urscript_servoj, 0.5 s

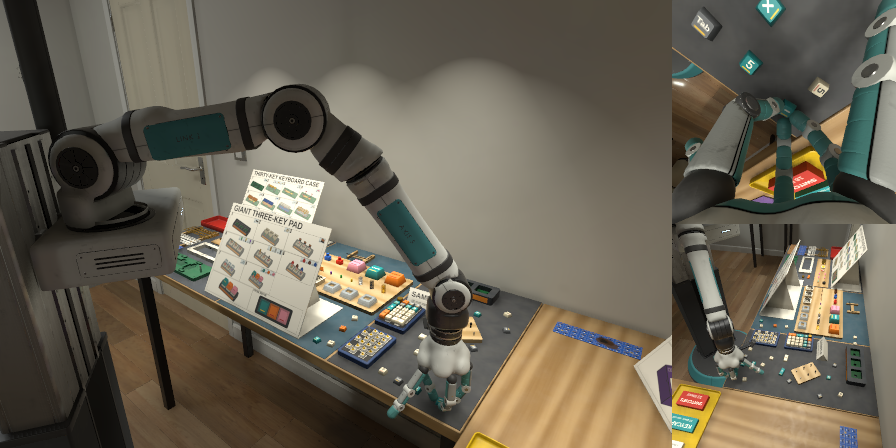R joints 21 73 72 0 35 44, 635 -216 24, 0 0 -100, 42 -91 0, 12, tips 0 -14 147, 109 -36 133, 8 12 147, -8 11 146, -108 -35 133. Torso joints 872. Base. Camera 255 -787 644, 26 90 -34, 96 -29 -2
servoj([0.3597, 1.2663, 1.2637, -0.0024, 0.6099, 0.7766])
rq_move(235)
set_thumb([0.000, -0.014, 0.147])
set_index([0.109, -0.036, 0.133])
set_middle([0.008, 0.012, 0.147])
set_ring([-0.008, 0.011, 0.146])
set_little([-0.108, -0.035, 0.133])
set_torso([0.872])
set_base([0.000, 0.000, 0.0000])

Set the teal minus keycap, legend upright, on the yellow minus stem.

servoj([0.3603, 1.2066, 1.3098, -0.0023, 0.6252, 0.7759])
rq_move(239)
set_thumb([0.000, -0.013, 0.146])
set_index([0.111, -0.036, 0.130])
set_middle([0.008, 0.011, 0.146])
set_little([-0.111, -0.036, 0.130])
